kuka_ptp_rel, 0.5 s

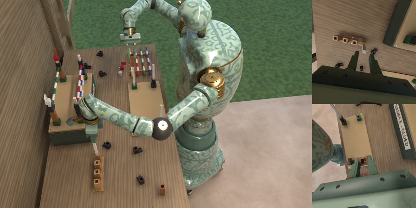R joints 104 63 -86 123 -91 84 -54, 390 -165 253, 0 49 -87, 100 -1 0, 22. L joints 87 40 -63 69 117 -127 -111, 601 327 207, 10 0 -99, -1 -100 0, 30. Torso joints 349. Base. Camera 422 1055 1188, -9 -67 -74, -99 14 0

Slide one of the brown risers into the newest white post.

R: PTP_REL {A1 -1.31, A2 -0.44, A3 -0.48, A4 0.43, A5 -1.00, A6 -1.55, A7 0.99}
R: GRIP(13.1)
L: PTP_REL {A1 -0.04, A2 0.00, A3 0.04, A4 -0.10, A5 -0.05, A6 0.04, A7 -0.13}
